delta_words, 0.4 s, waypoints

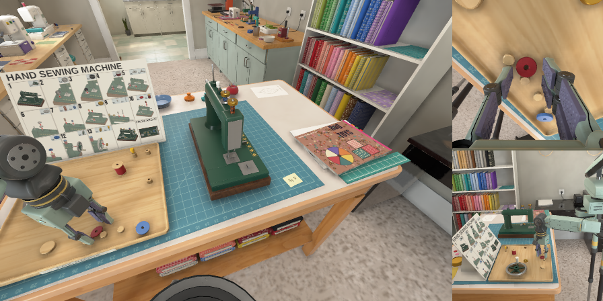R -318 446 203, 7 100 1, 24 -3 97, 41. Base. Head -17 43. Camera 481, 0 68 73, 100 0 0

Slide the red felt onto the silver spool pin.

R down 6 tipaway 0 B500500500
